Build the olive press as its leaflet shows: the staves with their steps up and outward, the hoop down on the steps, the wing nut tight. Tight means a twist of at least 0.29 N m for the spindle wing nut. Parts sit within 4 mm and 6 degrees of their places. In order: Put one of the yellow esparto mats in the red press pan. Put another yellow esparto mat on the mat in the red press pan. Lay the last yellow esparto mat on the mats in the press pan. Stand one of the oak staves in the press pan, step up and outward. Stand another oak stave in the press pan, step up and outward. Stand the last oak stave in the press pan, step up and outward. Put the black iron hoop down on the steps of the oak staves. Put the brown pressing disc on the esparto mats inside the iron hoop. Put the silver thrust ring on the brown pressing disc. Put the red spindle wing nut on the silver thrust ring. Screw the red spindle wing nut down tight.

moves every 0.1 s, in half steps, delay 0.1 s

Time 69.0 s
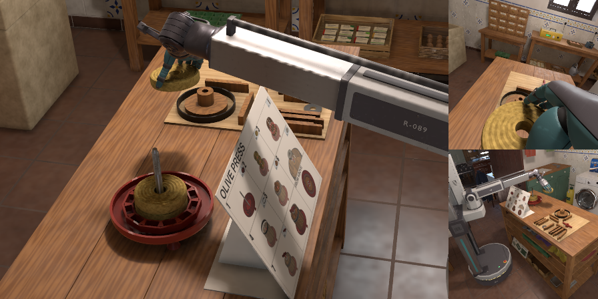C535 R462718641464591519547500588093t516485619i521602619m504614620r488613615l471598600e490677591

B490568473
B490568473
B490568472
B491568472
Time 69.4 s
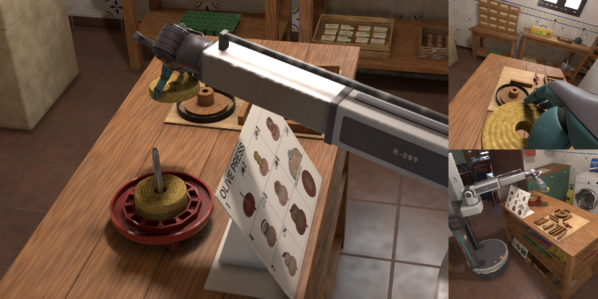C535 R462718628466591522554500584093t516485619i521602619m504614620r488613615l471598600e486677576

B491568473
B491567473
B490566473
Rm503481503r499489504 B490565474
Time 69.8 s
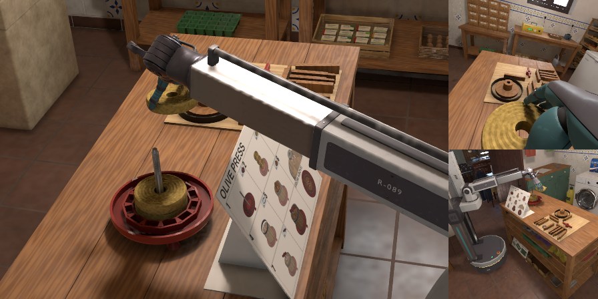C535 R461718616468591525561500579093t516485619i521602619m504614620r488613615l471598600e481677562

B491564474
B492563474
B491561475
B491559476
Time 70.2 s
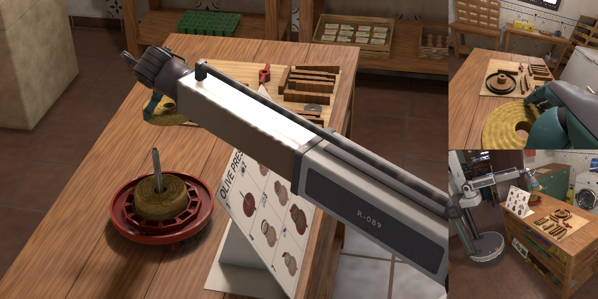C535 R459718604470591527567500574093t516484619i521602619m504614620r487613616l471598600e475677549

B492557477
B492555478
B492552479
B493549480
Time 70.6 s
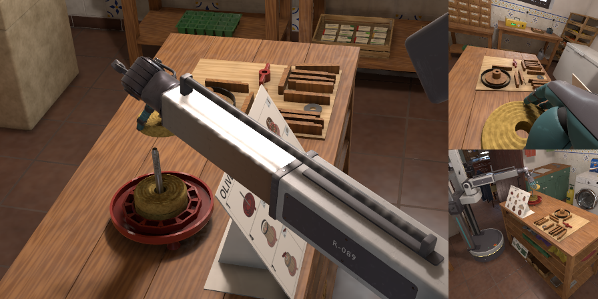C535 R457718594472591529572500570093t516484619i521602619m504614620r487613616l471598600e470677538

B494546481
B494543483
B494540484
B494537485
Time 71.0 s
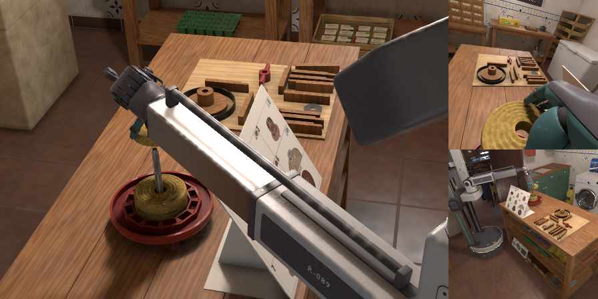C535 R454718586473591531575500566093t516484619i521602619m504614620r487613616l471598600e464677530

B494534486
B495530488
B496527489
B497523491
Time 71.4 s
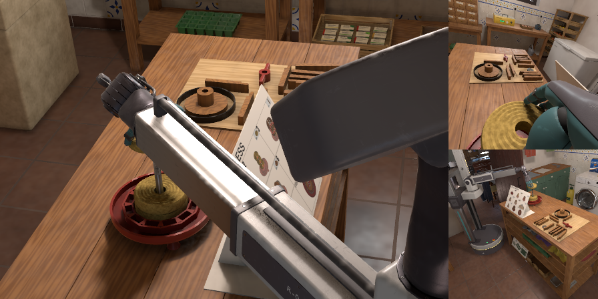C535 R452718580474591532578500563093t516484619i521602619m504614620r487613616l471598600e460677524

B497519492
B498515494
B498511495
B499507497
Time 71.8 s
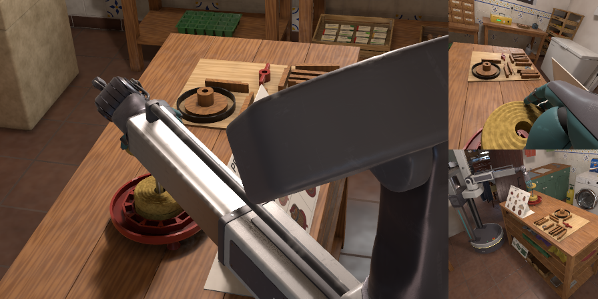C535 R451718577475591532579500561093t516484619i521602619m504613620r487613616l471598600e458677521

B499503499
hold
hold
hold
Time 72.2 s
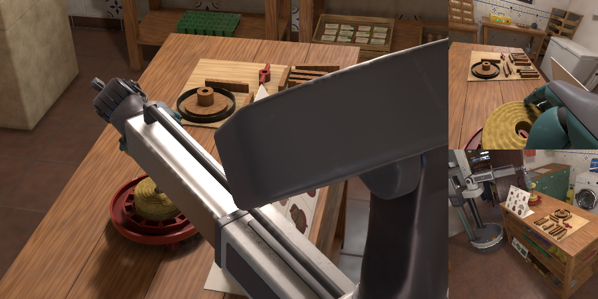C535 R451718576475591532579500561093t516484619i521602619m504613620r487613616l471598600e458677520

hold
R503506510509500499500
R505514519518500498500
R505524519518500498500
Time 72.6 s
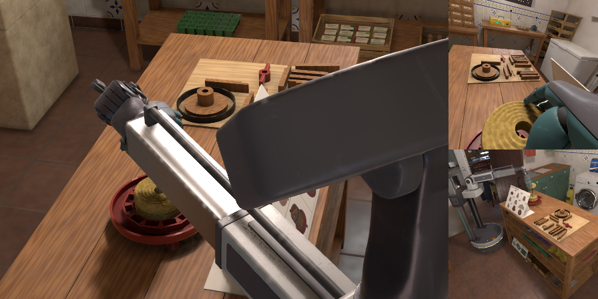C535 R452719579476589538579496561093t516484619i521602619m504613620r487613616l471598600e458680520

R504528512513500499500t492518502m502481503
R502530507
R501534503
R500540500
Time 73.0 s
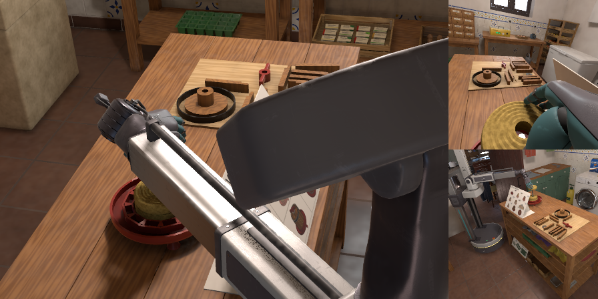C535 R452726581476587543579492560093t516484619i521602619m504613620r487613616l471598600e458688519

R500546500
R502560501
R502570501
R502572501
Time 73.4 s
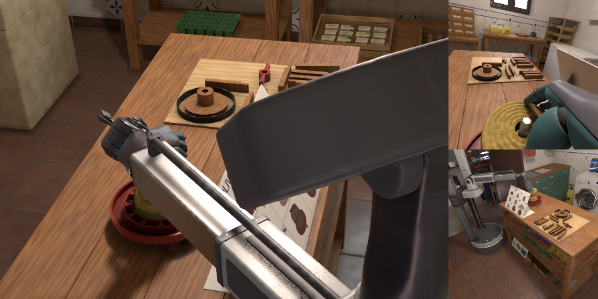C535 R452738581476587543579491560093t516484619i521602619m504613620r487613616l471598600e458699519

R500562500
R500544500
R500530500
R502520501
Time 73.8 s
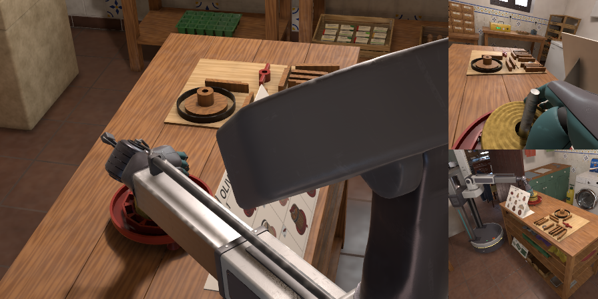C535 R452749581476587543579492560093t516484619i521602619m504613620r487613616l471598600e458708519

R502516501
hold
hold
R500500500
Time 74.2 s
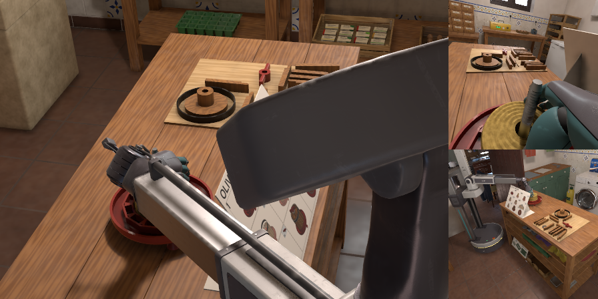C535 R452751581476587543579491560093t516484619i521602619m504613620r487613616l471598600e458710519

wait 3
Rt497509502m501490503r500495502l501499500
Rt500499500m499500500r500499500l501500500
Ri500501500m500501500r500501500l500501500
Rt499499499i500501499m500501499r500501500
Ri500502499r500501499
Rt499500499m501501499r500502498l500501499
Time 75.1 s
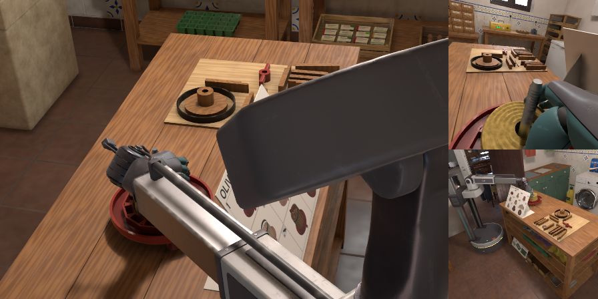C535 R452751580476587543579491560093t516482619i521603619m503616619r487615615l471599600e458710519

Rt501496497i500506497m501504496r500506496l501502499
Rt499492496i500511494m500505495r500506495l500512492
Rt499490494i500512492m500506494r500508493l501515488
Rt499494497i500511493r500504496l500511491
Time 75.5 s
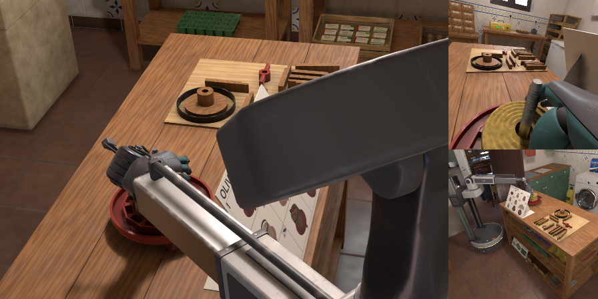C535 R452751580476587543579492560093t516477616i522612614m504620615r487620610l471606595e458710519

Ri500507495m500502498r500502499l500505495
Rt502499499r500499501l499504496
hold
hold
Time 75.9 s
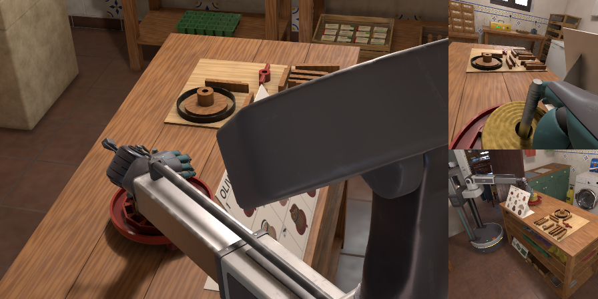C535 R452751580476587543579492560093t514474614i522620608m504623612r487623608l471616587e458710519

R501484503m500499500
R501466503
R502444501
R500428500
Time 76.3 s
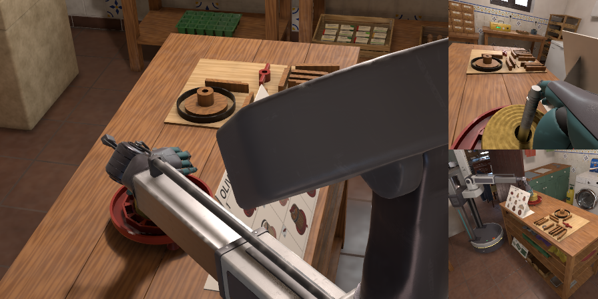C535 R452746581476587543579492560093t514473614i522621608m504622612r487623608l470617585e458704519

R500420500t501500499
R499420502
R501438503
R501458503
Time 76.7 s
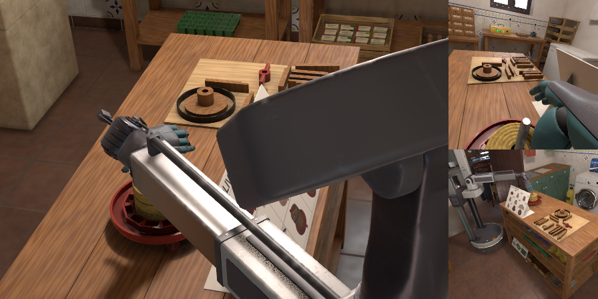C535 R452730580476587543579492560093t515472612i522621608m504622612r487623608l470617585e458691519

R501480503
R500494500
hold
hold
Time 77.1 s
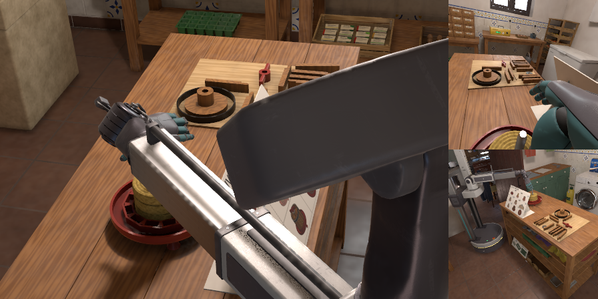C535 R452726580476587543579492560093t515472612i522621608m504622612r487623608l470617585e458688519

hold
B500498501
B501493503
B502487506
B503482508
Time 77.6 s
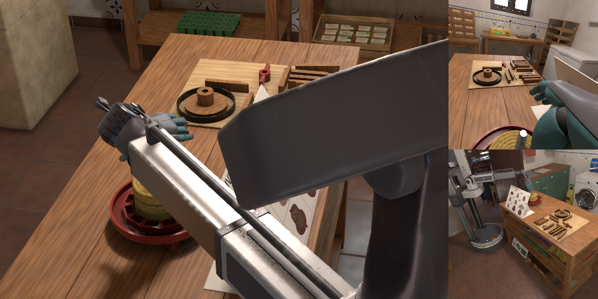C535 R452726581476587543579491561093t515472612i522621608m504622612r487623608l470617585e459688520

B503477510
R501500503 B504472513
B504466515
B505462517
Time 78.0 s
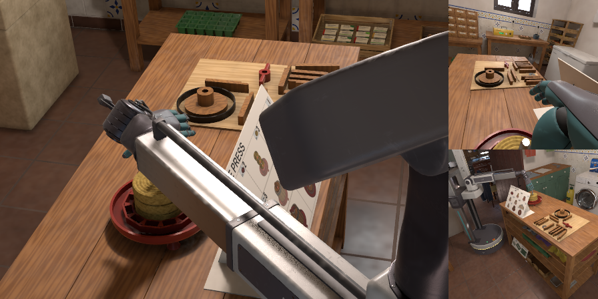C535 R453726585475587542577492563093t515472612i522621608m504622612r487623608l470617585e463688525

B506457519
B507453521
B508449523
B509445525
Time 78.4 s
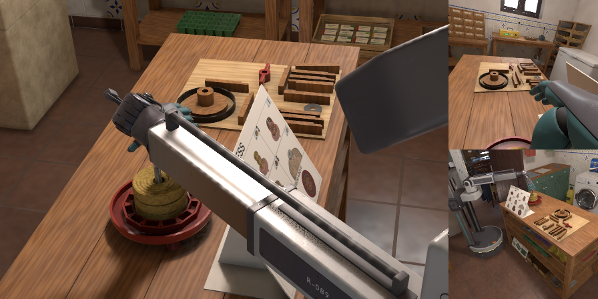C535 R455726591472587541573492568093t515472612i522621608m504622612r487623608l470617585e468688532

B509441526
B509438527
B510435529
B510432530
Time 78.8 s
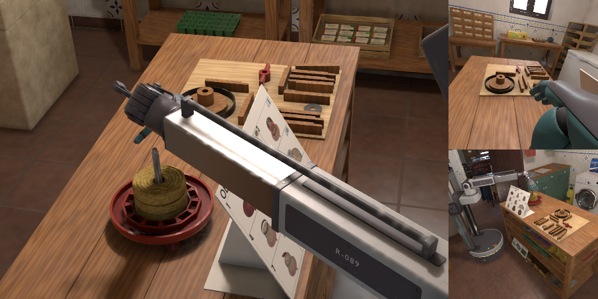C535 R457726601469587538568492573093t515472612i522621608m504622612r487623608l470617585e474688543

B511430531
B511428532
B512427533
B512426534
